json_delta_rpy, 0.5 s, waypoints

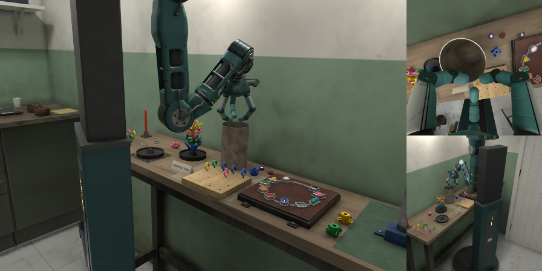R 335 67 1032, 8 6 -100, -38 -92 -8, 22, tips 0 -20 136, 17 10 137, -17 10 136. Base. Camera -209 -783 1254, 43 86 -27, 90 -44 3

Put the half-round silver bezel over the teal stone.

{"arm": {"position": {"x": -66.5, "y": 170.9, "z": 0.1}, "rotation": {"roll": -1.4, "pitch": 2.9, "yaw": 23.5}, "thumb": {"thumb_x": 0.0, "thumb_y": 0.7, "thumb_z": 0.0}, "index": {"index_x": -0.1, "index_y": 0.4, "index_z": -0.1}, "middle": {"middle_x": -0.2, "middle_y": -0.1, "middle_z": -0.1}}}
